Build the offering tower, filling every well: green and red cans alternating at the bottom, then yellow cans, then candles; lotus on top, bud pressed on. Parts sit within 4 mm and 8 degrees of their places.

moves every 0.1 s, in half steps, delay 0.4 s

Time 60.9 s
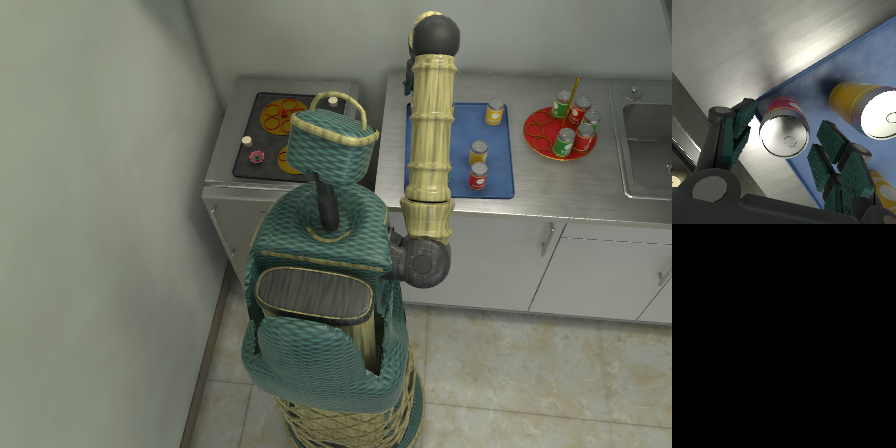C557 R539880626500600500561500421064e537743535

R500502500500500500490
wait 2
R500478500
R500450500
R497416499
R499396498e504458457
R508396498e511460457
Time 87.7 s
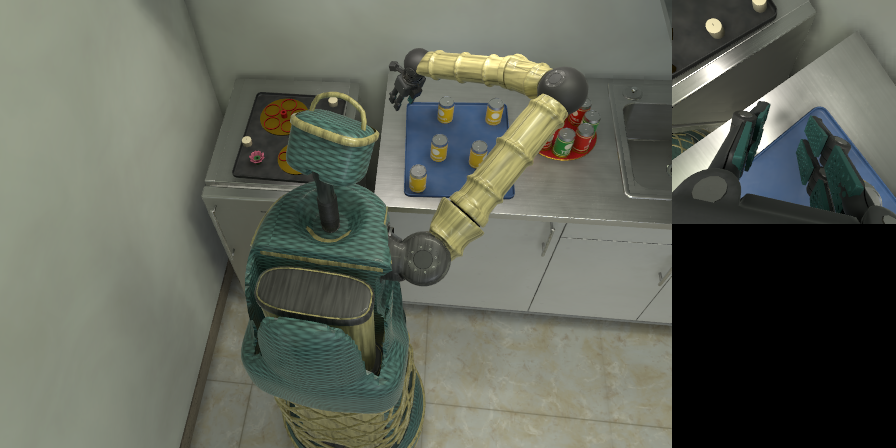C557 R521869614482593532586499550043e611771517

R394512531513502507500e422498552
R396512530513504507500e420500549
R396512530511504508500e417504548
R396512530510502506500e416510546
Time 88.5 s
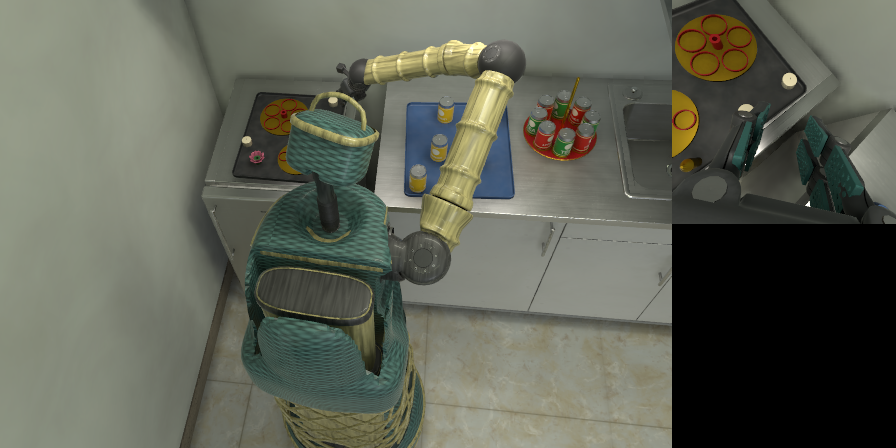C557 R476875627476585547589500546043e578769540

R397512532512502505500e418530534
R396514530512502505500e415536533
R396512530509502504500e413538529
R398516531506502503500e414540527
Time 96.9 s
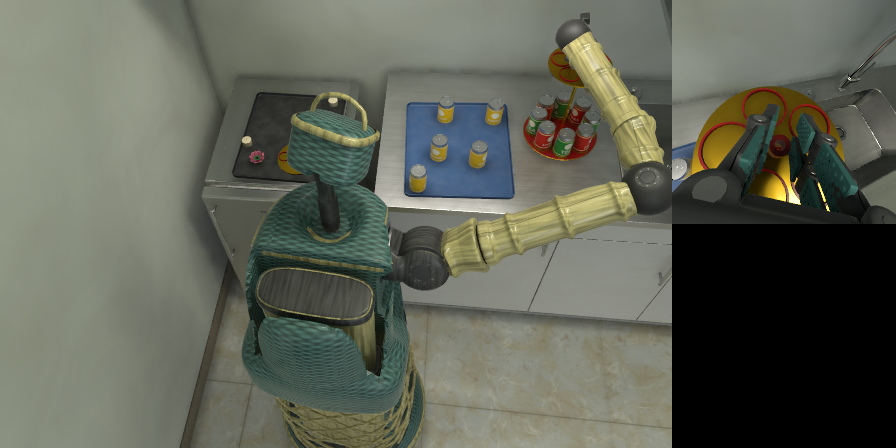C557 R655815594544573552577500436023e645778444

hold
hold
hold
R496496497
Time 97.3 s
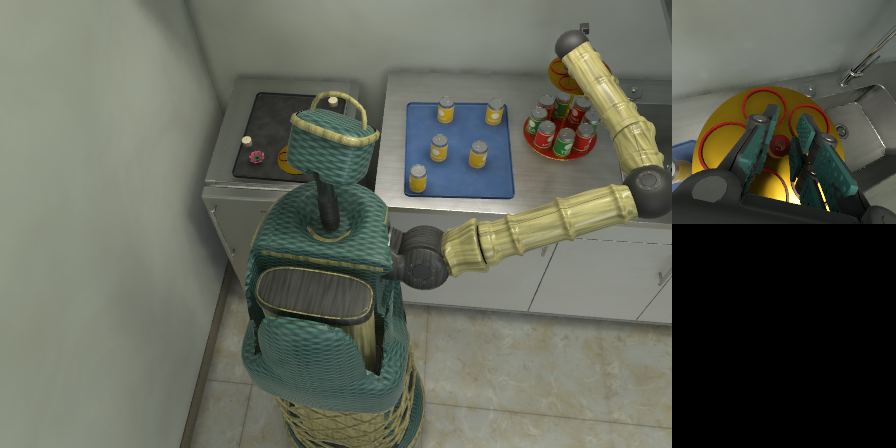C557 R656822594544573552576500435023e646781444

R495496498
hold
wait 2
R499506498
R498512496
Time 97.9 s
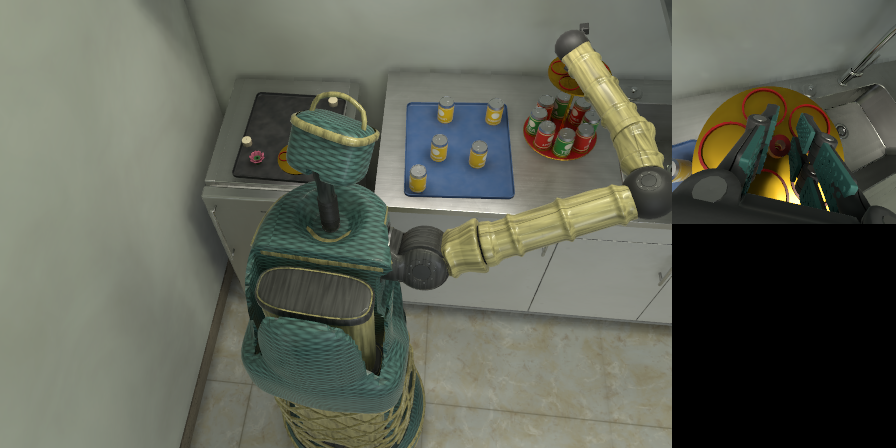C557 R656822594544573552576500435023e646781444

R499516498
R497512499
R496512500
R496510500
hold
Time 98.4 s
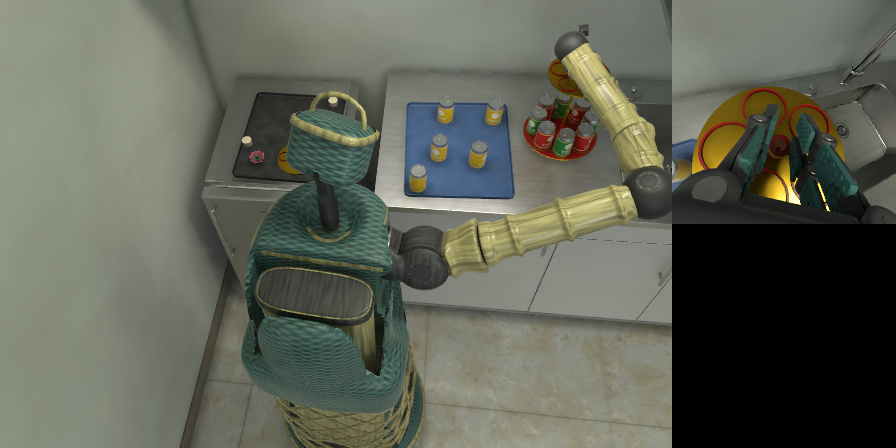C557 R656824593544573552576500435023e647781444

R497500499
hold
hold
R497518499
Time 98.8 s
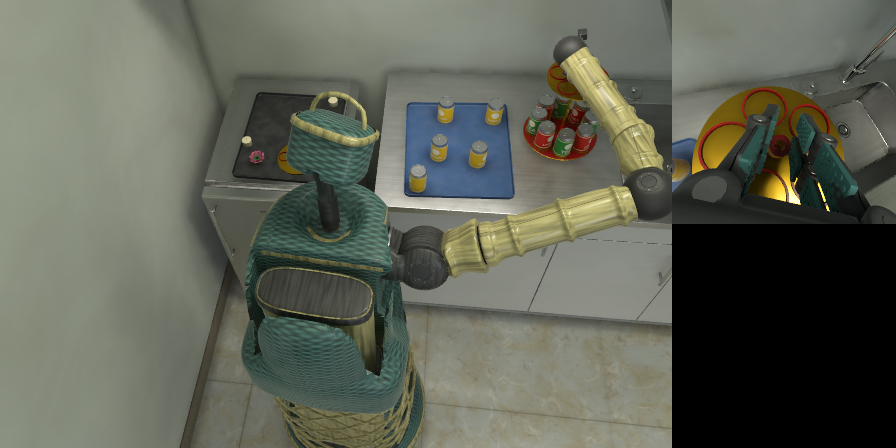C557 R656827593544573552576500435023e647782444

R497542499
R497556499
R497558499e508524502
R497558499
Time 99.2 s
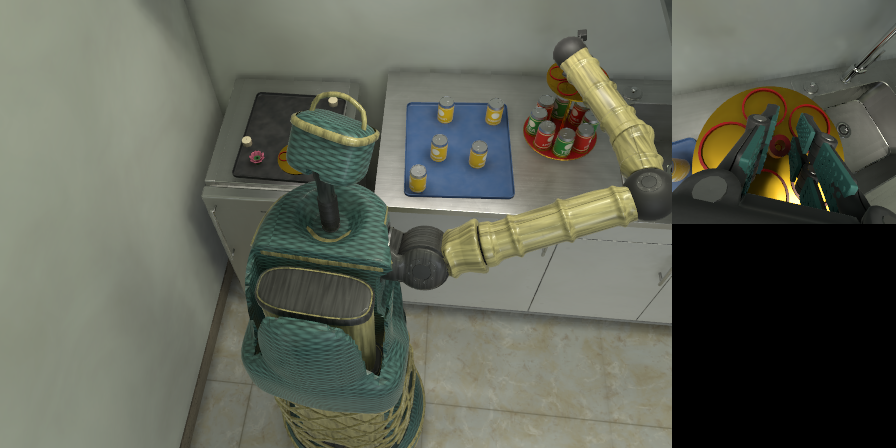C557 R656827593544573552576500435023e647782444

R497558499
R497558499
R497558499
R497558499
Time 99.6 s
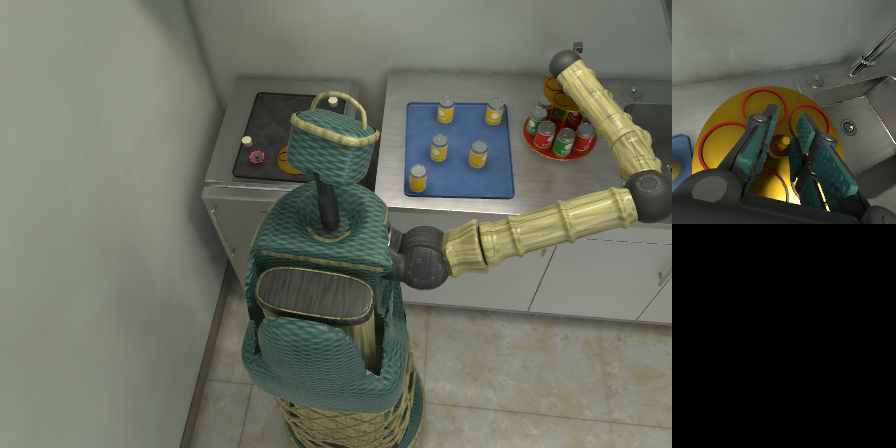C557 R656838593544573552576500435023e648786445

R497554499
R497542499e505518504
R497530499
R497520499
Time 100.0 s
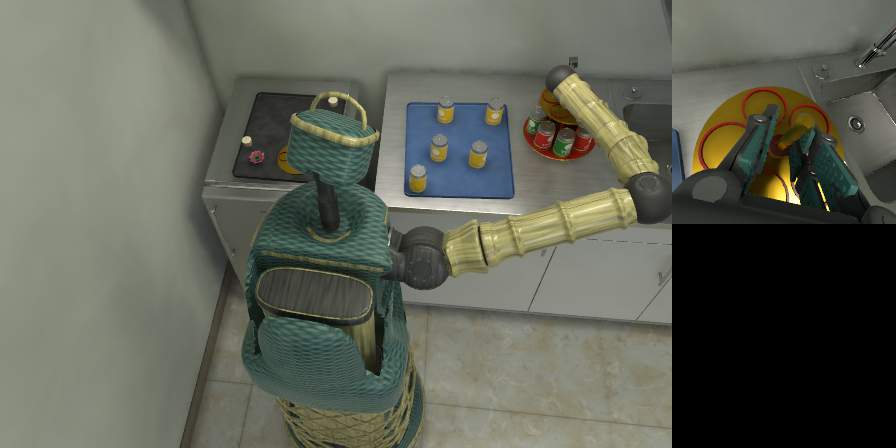C557 R656853593544573552576500435023e649789446

R497514499
R497506499
R497502499500500500518
hold
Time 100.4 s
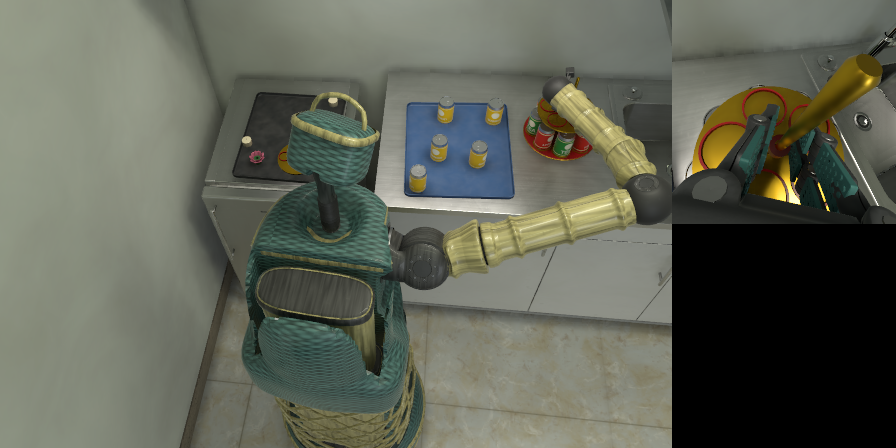C557 R656862593544573552576500435023e650792448

hold
R499498498
R496494497
R485478485
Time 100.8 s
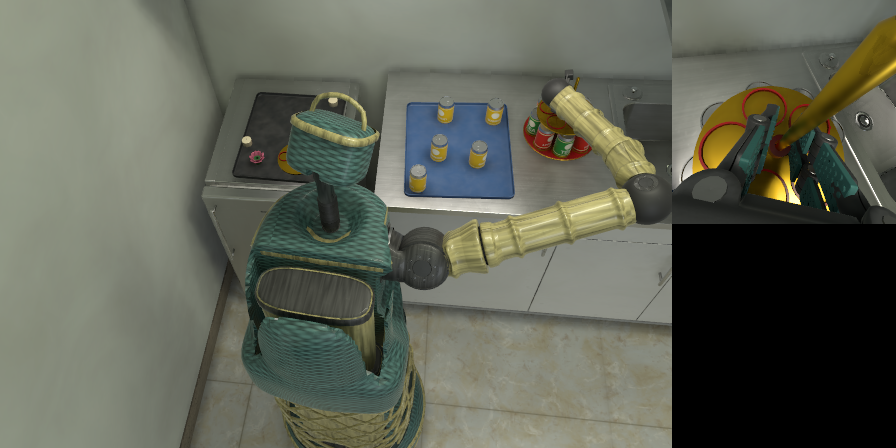C557 R656864593544573552576500435028e650793448

R473458472
R461440458
R452432454
R444444469
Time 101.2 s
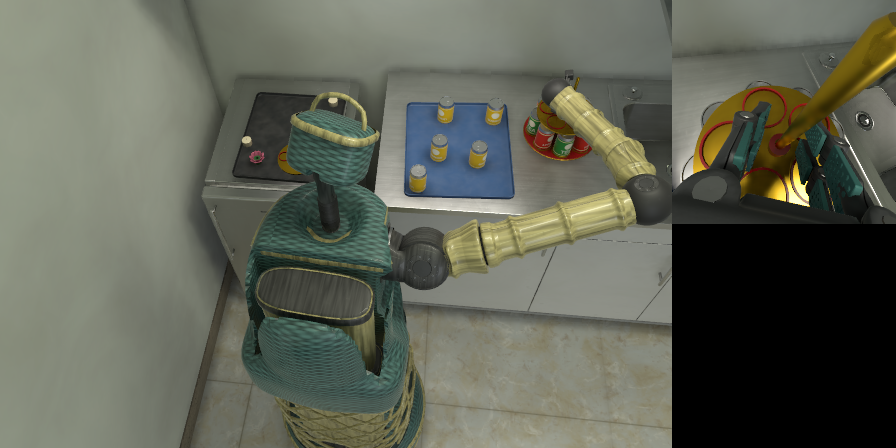C557 R655863593544573552576500435041e650793448

R437464489495500503530e493476508
R430490514485500510500e482448546
R428510531476502518500e472428577
R431522540471502523500
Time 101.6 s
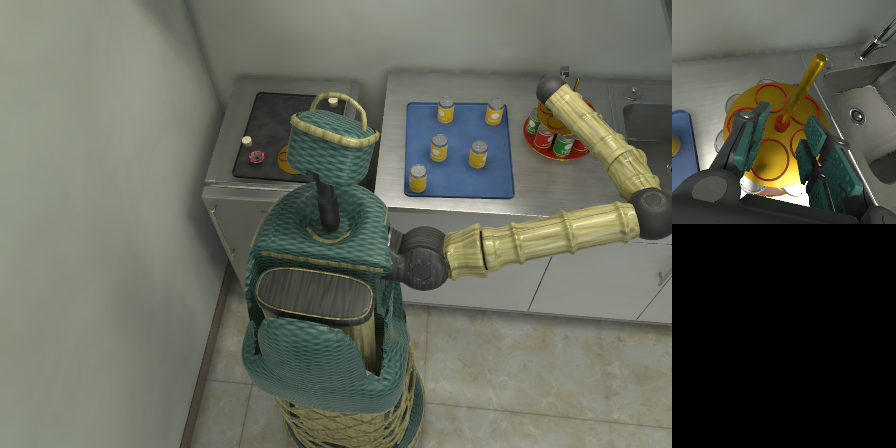C557 R647850584544573553576501435041e651794439

R436528545471500525500
R440532544469500526500
R443536545469500526500
R442534548472500527500e468492600
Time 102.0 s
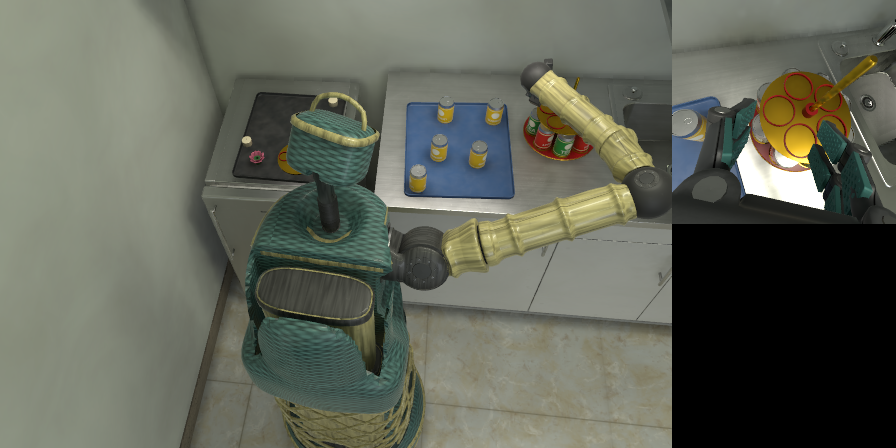C557 R634849586539580545576500435071e648785447

R442534548472500527500e468506600
R442536548472502524500e465510599
R440536549474502523500e463516598
R444532547482500517500e467518582
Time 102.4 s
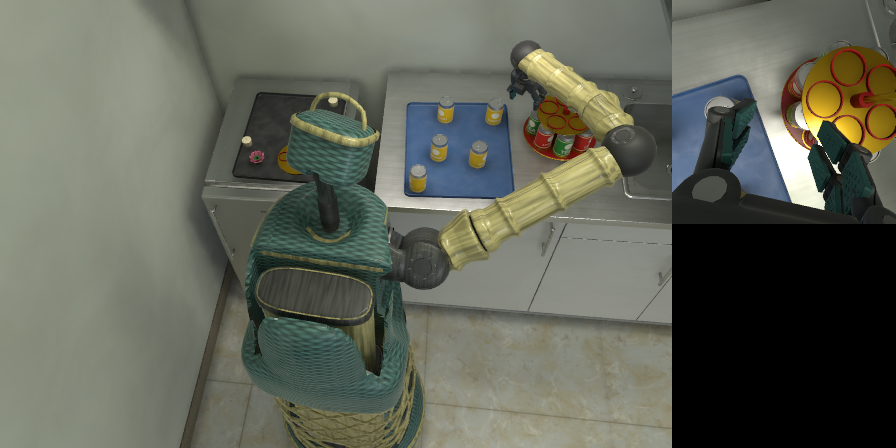C557 R619857597520595522576499435071e639774469

R453526539491500509500
R475514521
R491504505
R499500498
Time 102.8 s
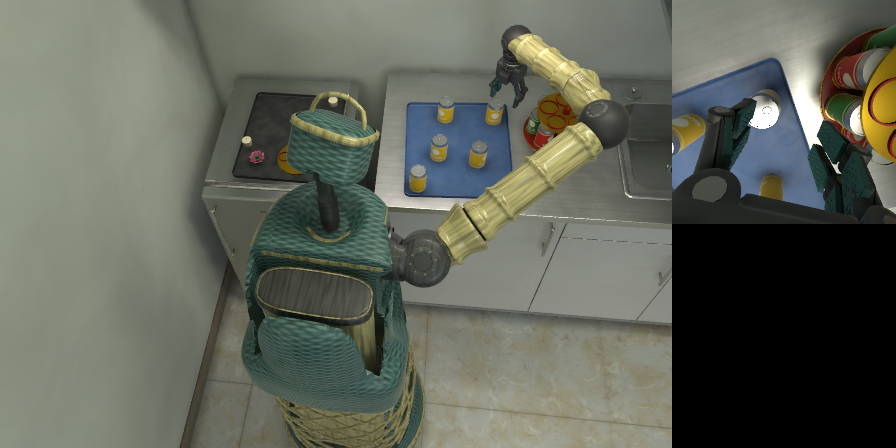C557 R607865608502600502575499434071e632776491

hold
hold
hold
R500516500
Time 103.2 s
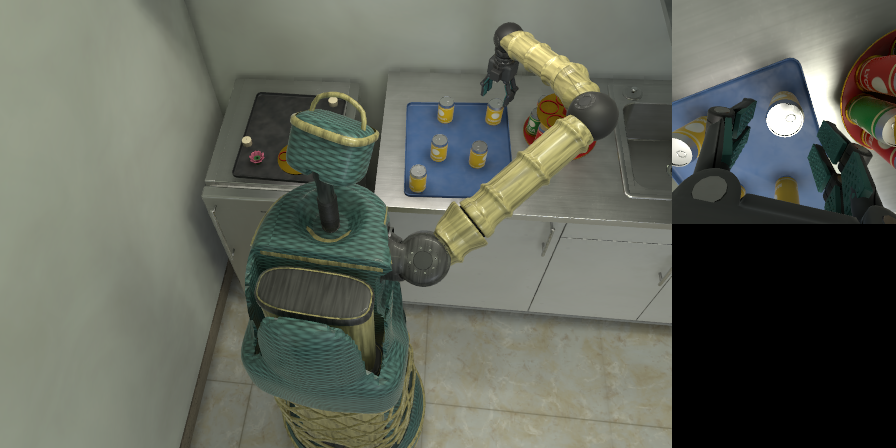C557 R602868612500600500575500434071e628777499

R500534500
R500546500
R500544500
R499532498
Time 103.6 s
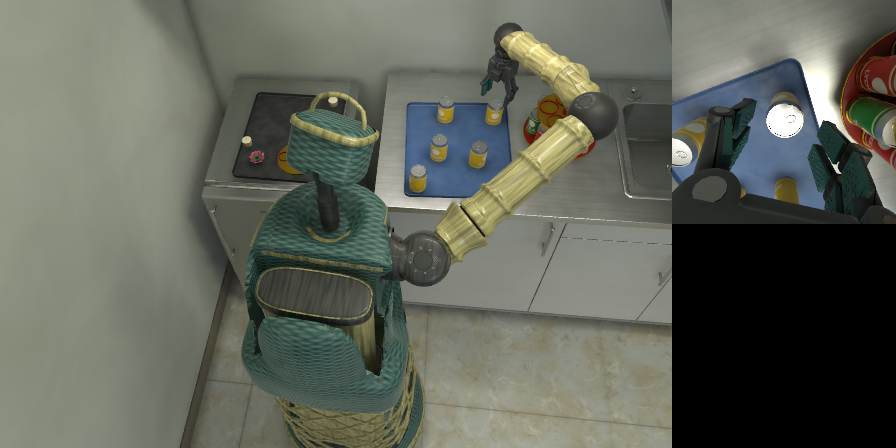C557 R602868612500600500575500434071e628777499

R499520498500500500460e505514502
R498510501500500500460
R500506500500500500460
R498502501502500499490
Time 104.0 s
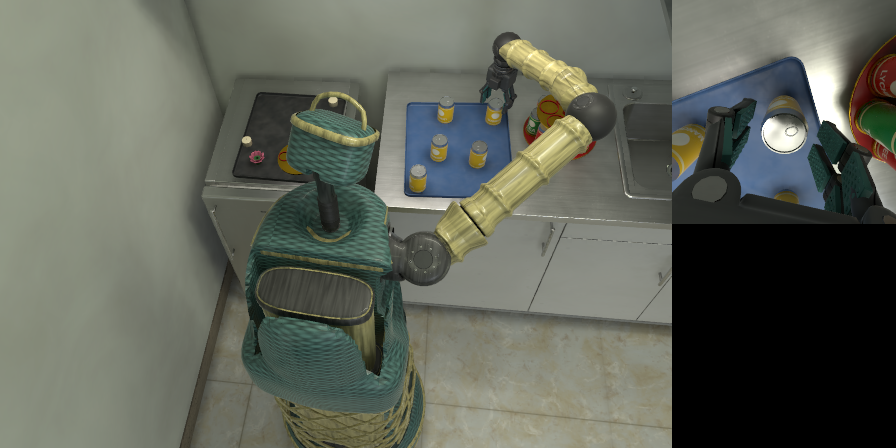C557 R602878612500600500575500434071e628780501

R497502499500500500490
R498502501500500500490
hold
hold
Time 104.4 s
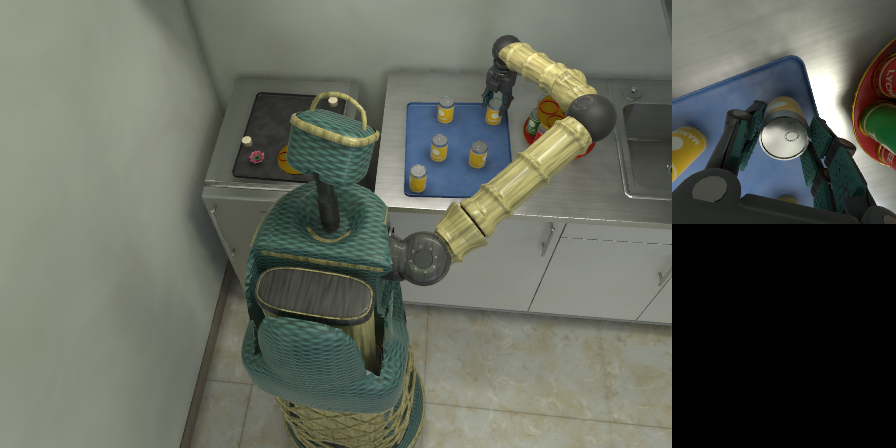C557 R603879612500600500575500434051e629782502

hold
R500478500
R500450500
R497416499e498472483
R501398497e498470480
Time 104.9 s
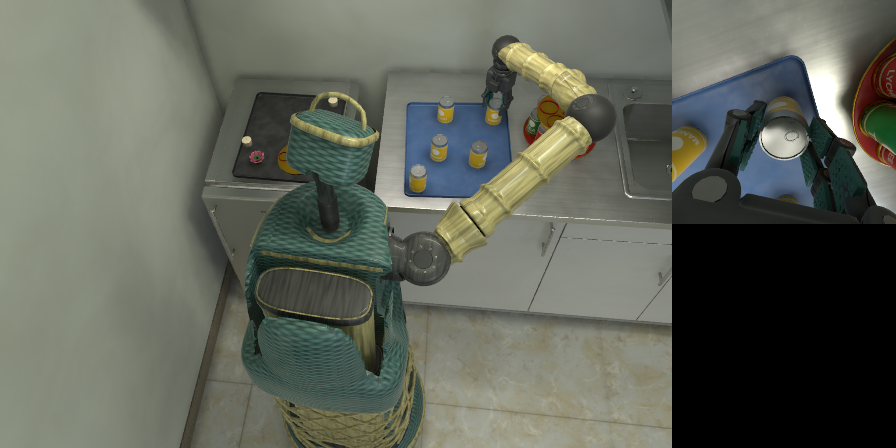C557 R602879612500600500575500434051e629782502

R521400500e497470479
R542414502e498478480
R568430504e506492481
R589444504e510500485
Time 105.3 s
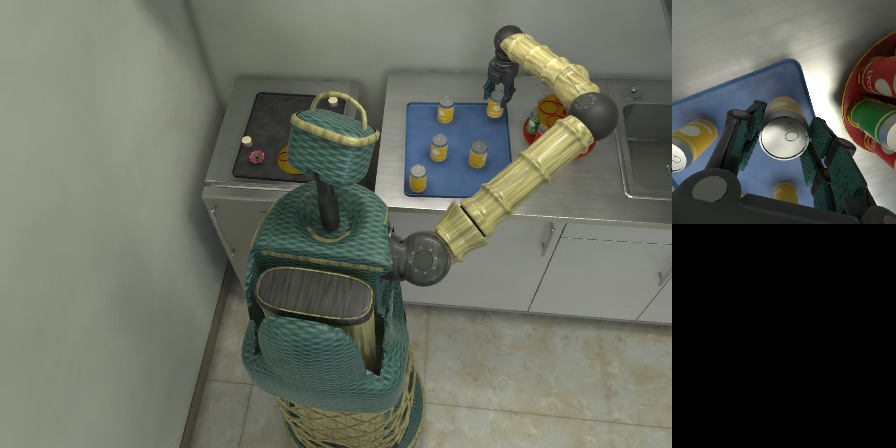C557 R603867612500600500575500434051e628778499

R600460504e510506490
R605470504e510512492
R605478504e508516498
R606480501e505514502
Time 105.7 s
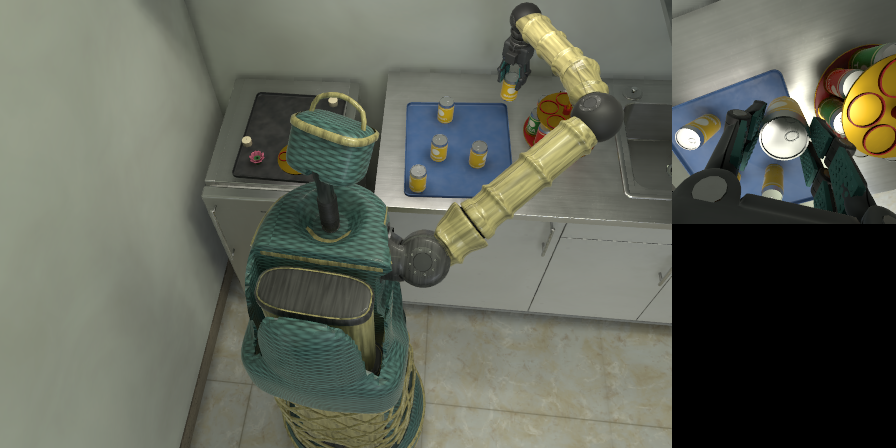C557 R614850613500600500575500434051e629774495

R606480494e507514501
R604478486e509514495
R597478469e515510482
R587480454e521508468
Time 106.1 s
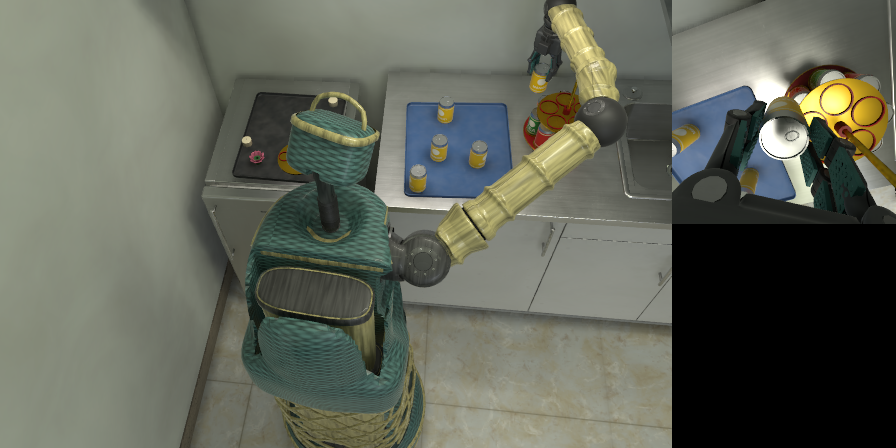C557 R634844613499600500575500434051e631776493

R565484439
R543492433
R524512444
R513534461
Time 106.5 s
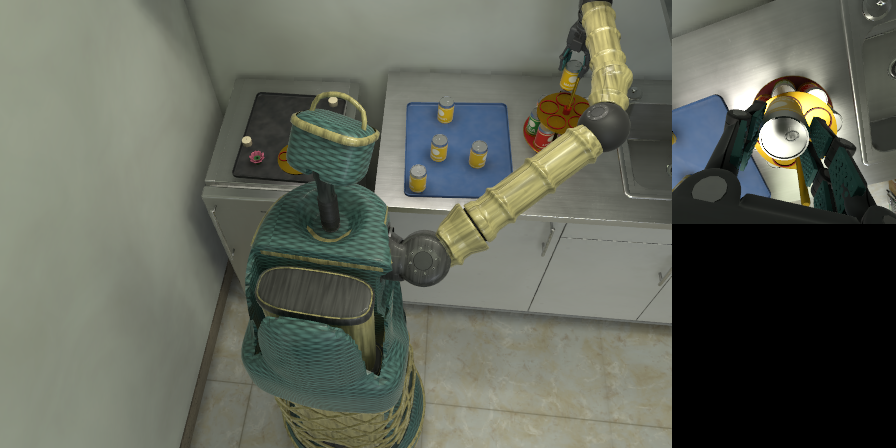C557 R659840609500600500575500434051e633779491

R506548483
R502548495
R499528498
R496506497
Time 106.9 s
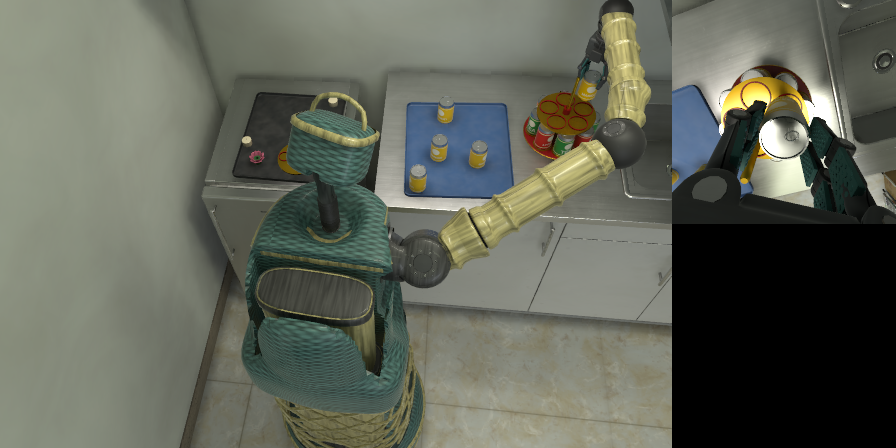C557 R668841596500600501575500434051e639780480

hold
hold
R496504502e503510501
R494512501
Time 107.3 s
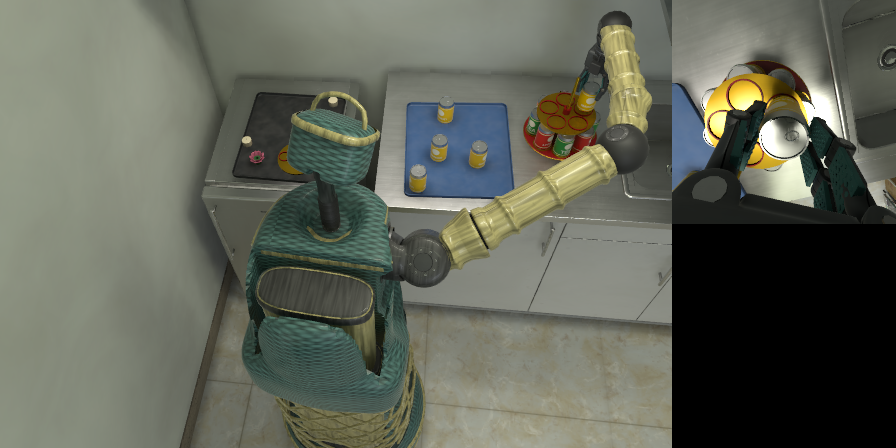C557 R669849595500600500575500434051e641783477

R496516500
R497510499
R497504499
R497500499500500500513
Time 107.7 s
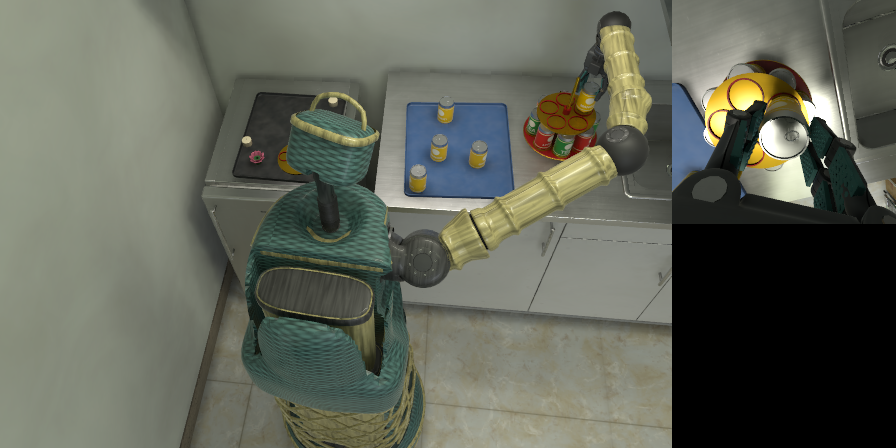C557 R669849595500600500575500434051e641784477

hold
hold
hold
R497494499
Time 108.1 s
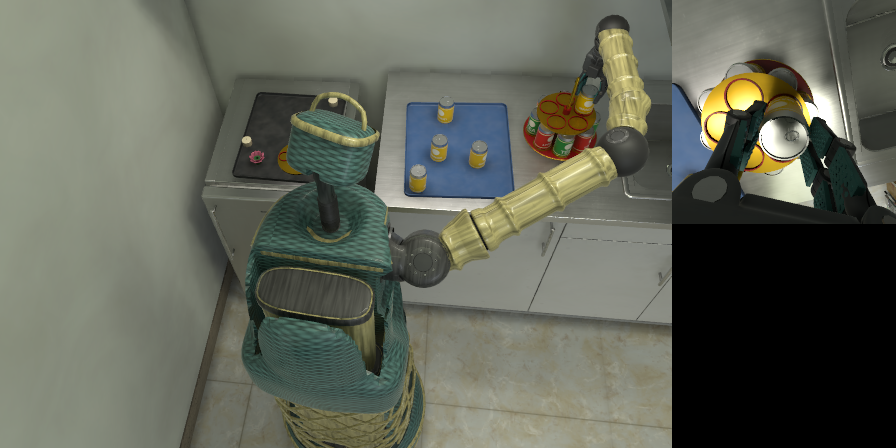C557 R668852595500600500575500434051e641785477

R497472499
R497444499
R496416500
R496398500e487468505
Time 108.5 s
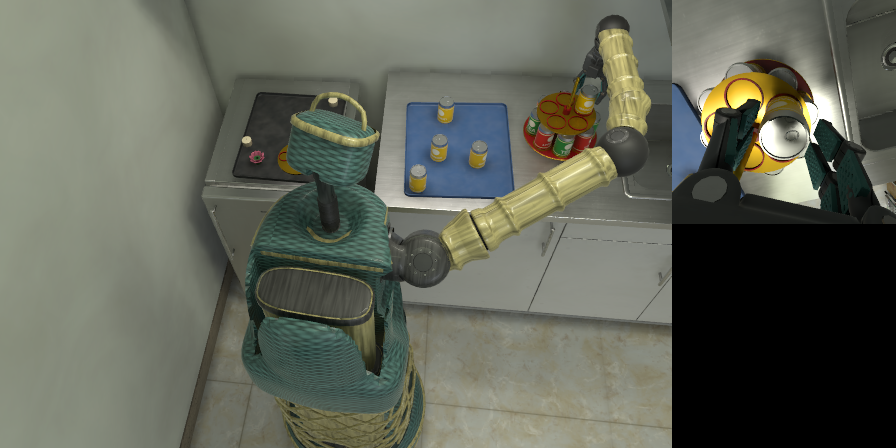C557 R668852595500600500575500434064e641785477

R493400499e486470503
R486412496e487470501
R469438490e492476490
R450460484
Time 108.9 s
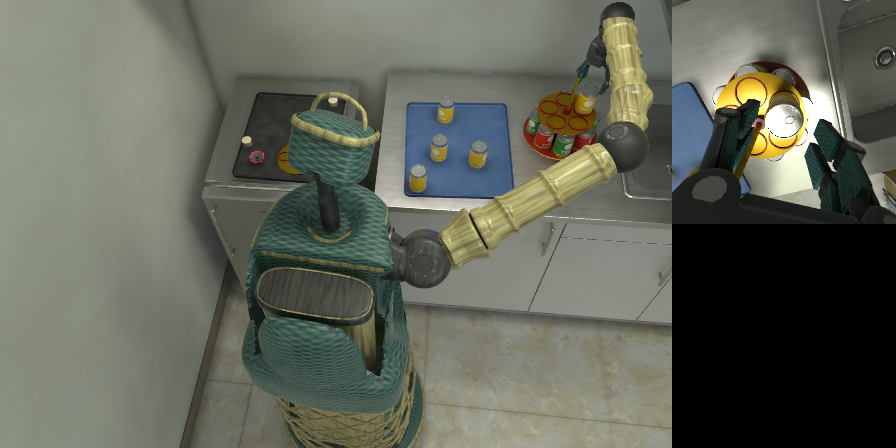C557 R668839595500600500575500434064e640781477

R425492475
R408514471500500500508
R403532469e517508456
R405542468e516514464
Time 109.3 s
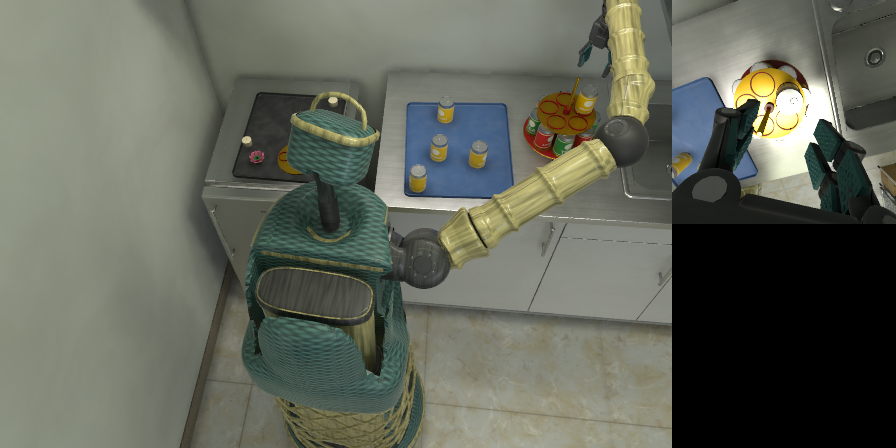C557 R664823593500600500575500434064e637775476

R405546468e515514469
R405546468e512512475
R403546469e508508482
R403546469e507508484
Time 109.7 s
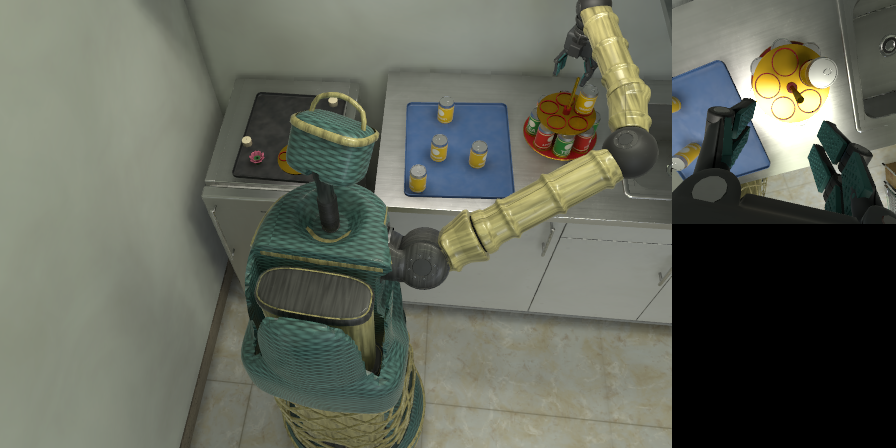C557 R645826587501600501575499434072e640774467

R405544468e506508490
R405546468e503506494
R405548468e502504499
R405548468e498500505
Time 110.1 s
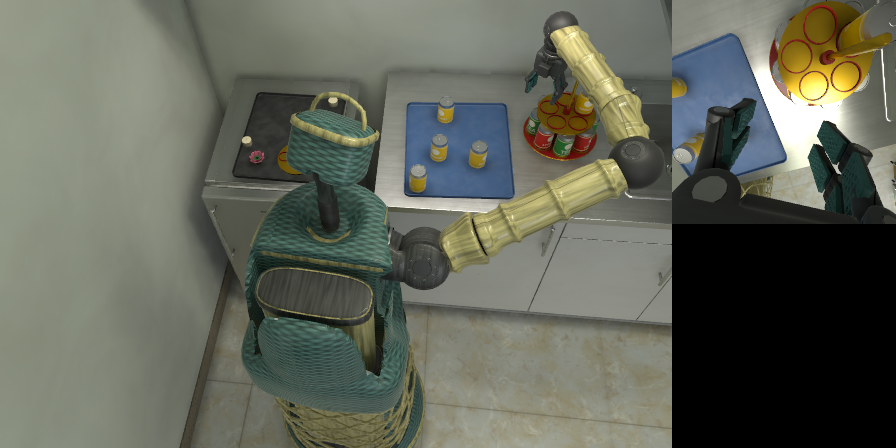C557 R625837580501600500575499434072e642776461

R406548470e497498511
R407550469e495498516
R417556473e495500521
R433562478e496504523
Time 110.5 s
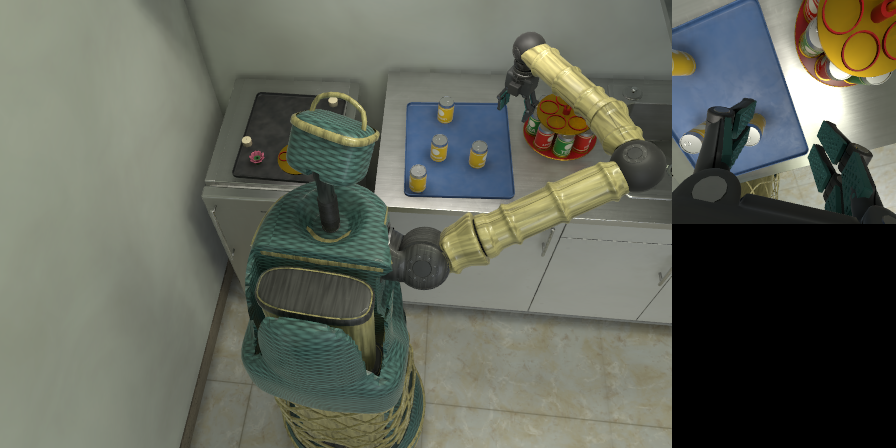C557 R604847573501600501575499434072e643777460

R459564488e500510521
R483556494499500503500e501514518
R495534498
hold
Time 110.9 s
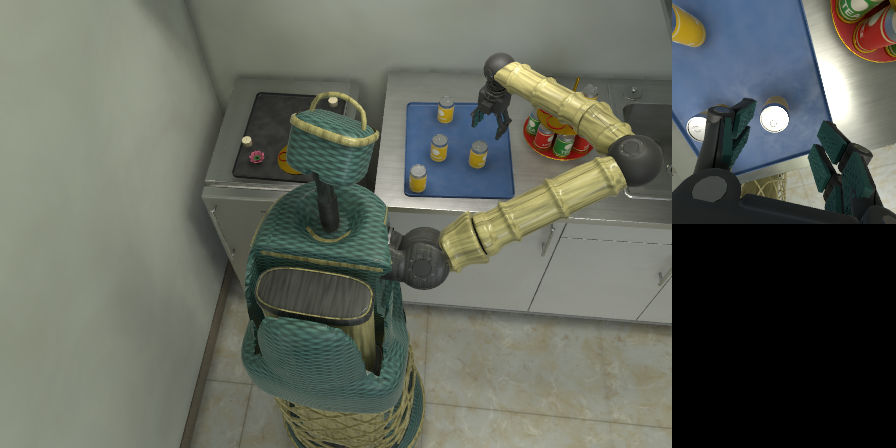C557 R586858567501600500575499434072e642776463

hold
hold
R500518500
R503536501
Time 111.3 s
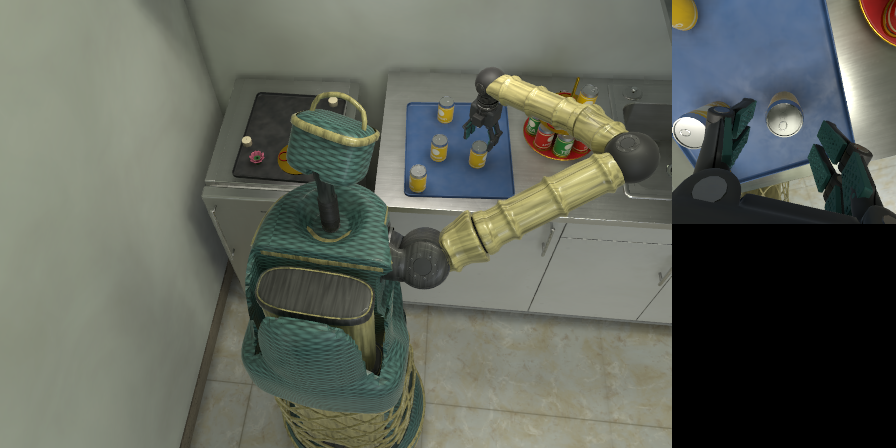C557 R583868566500600500575500434072e642777466

R500546500
R500546500e504518511
R500532500
R500518500500500500460
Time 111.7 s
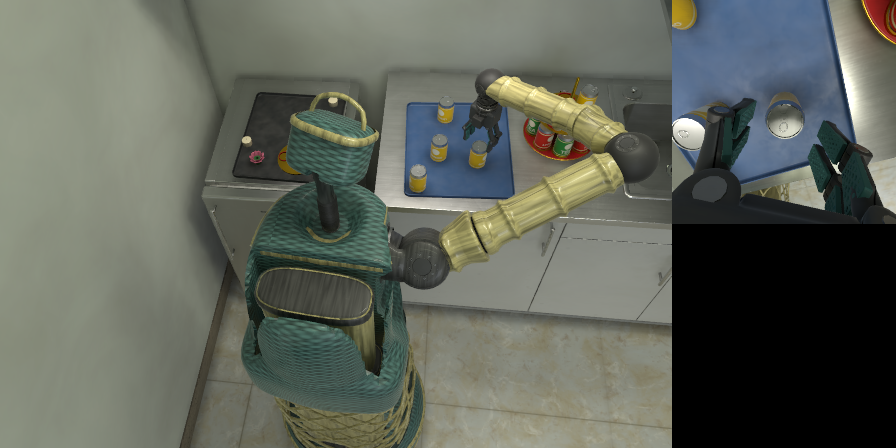C557 R583870566500600500575500434072e642778467

R498508501500500500460
R497506499500500500460
R497502499500500500460
R499502498500500500490
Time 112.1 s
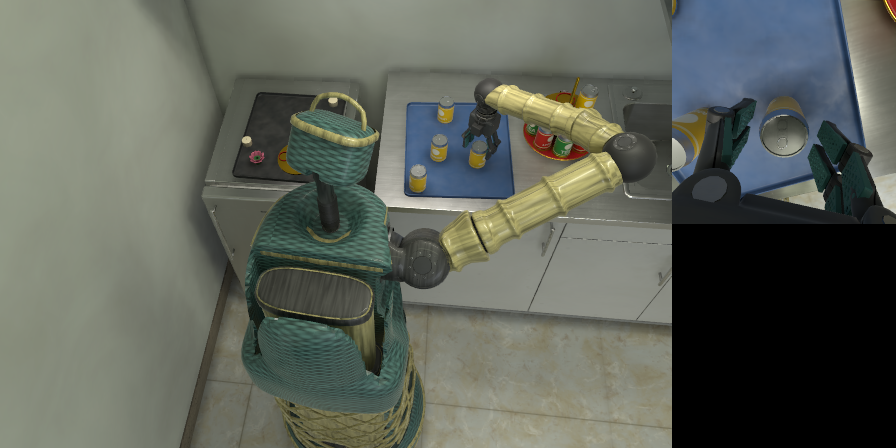C557 R583878566500600500575500434072e642781469

R500502500500498500490
R500502500500498500490
hold
hold
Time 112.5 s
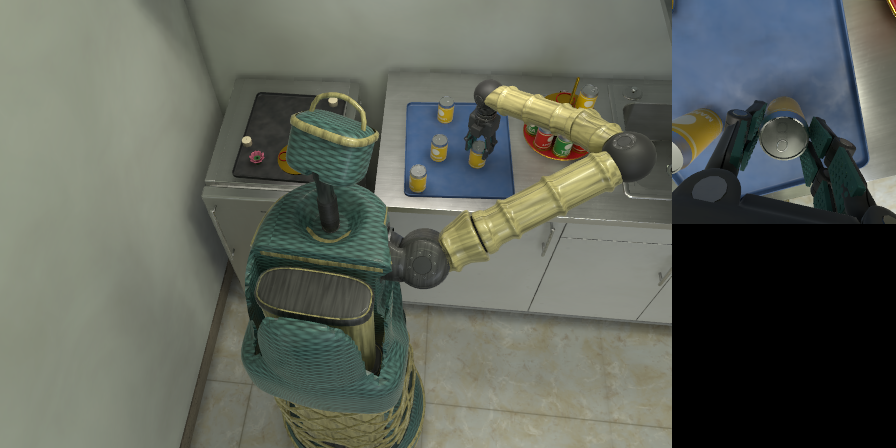C557 R583879566500600500575500434050e642781470

R500480500
R500454500
R497422499e499480478
R500404500e497478474
R515406503e497480474
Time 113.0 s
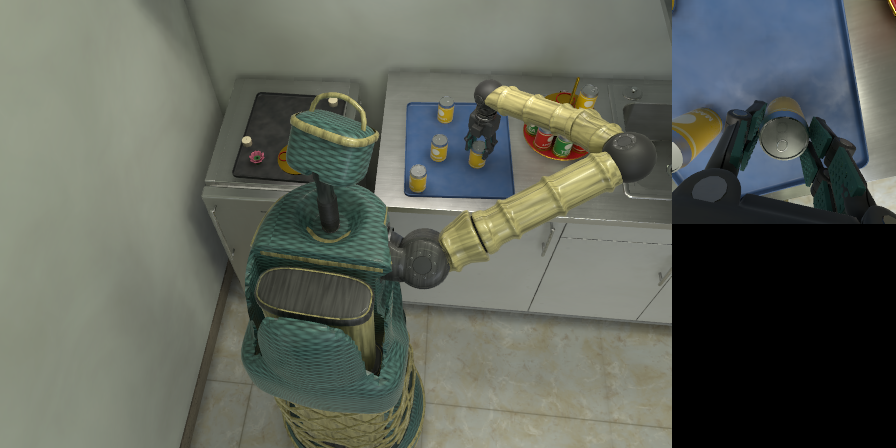C557 R583879566500600500575500434050e642781470

R536416508500498500500e502490471
R561432512500492500500e509502470
R583448514500486500500e510512472
R594464517499482498500e512518475
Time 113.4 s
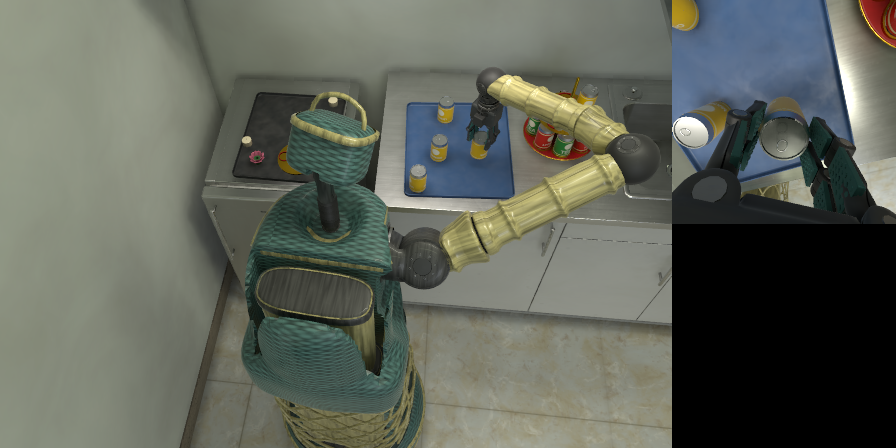C557 R583865566500600500575500434050e642777465

R599476518499480498500e513522482
R602484519499478498500e511520487
R602488519499478498500e509518491
R604490518501478497500
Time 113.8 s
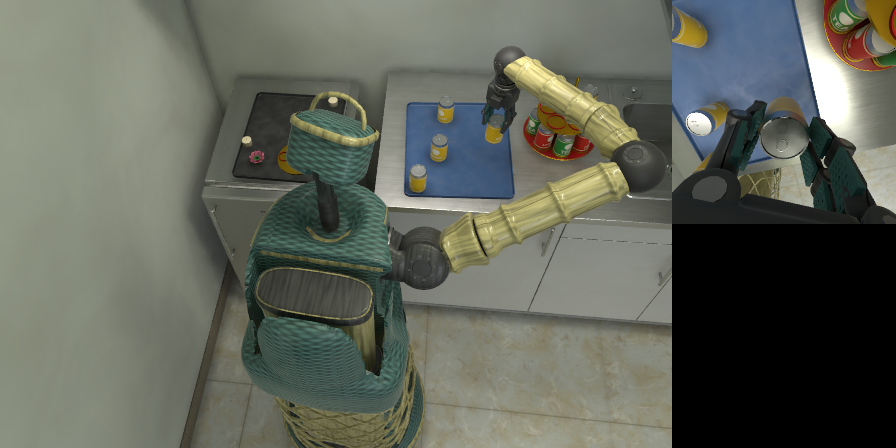C557 R596850568499600500579501439050e643777458

R602488519502478499500
R604486518502478499500
R604488518501478497500e503510510
R605490520501478497500e501510515
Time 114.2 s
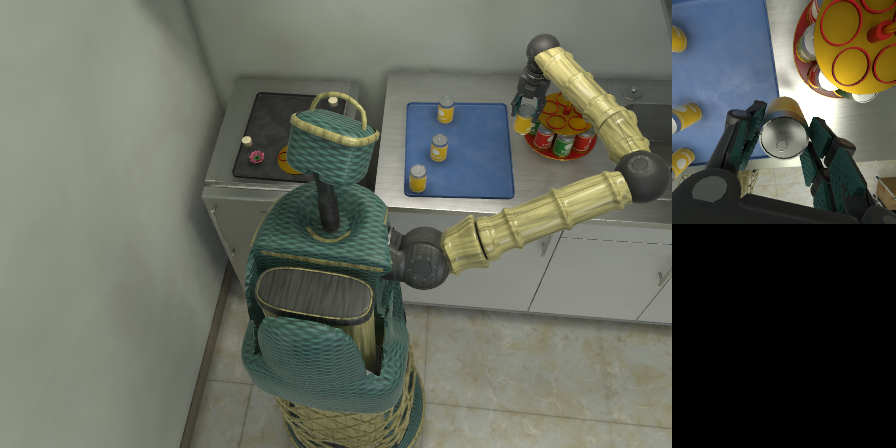C557 R615846572499600500587500450050e646782455

R599492518499480498500e499506519
R582498516501486497500e499506519
R561510512501492497500
R535526506501496497500
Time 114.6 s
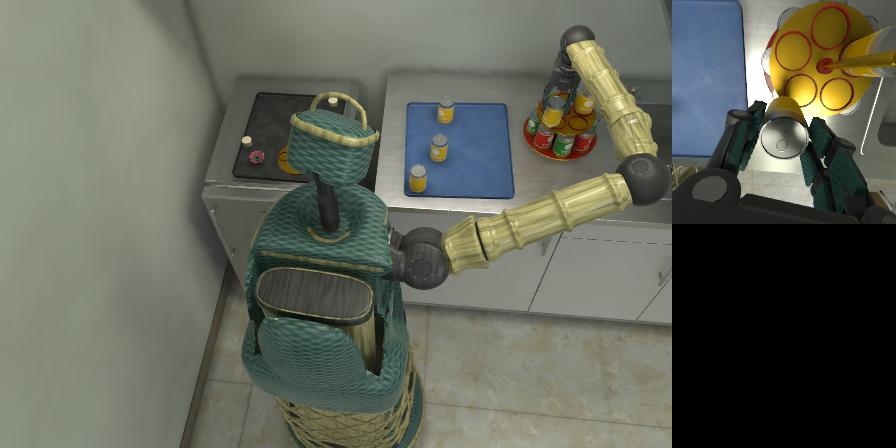C557 R640843576499600500595501467050e647784456

R514534504501498497500
R503524501
hold
hold
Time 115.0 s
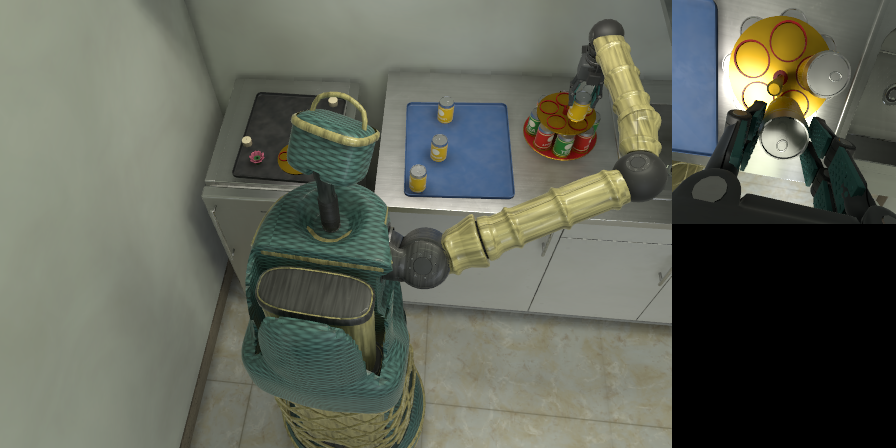C557 R659844579499600500597501478050e646786460

hold
R498506501
R500514500
R500514500
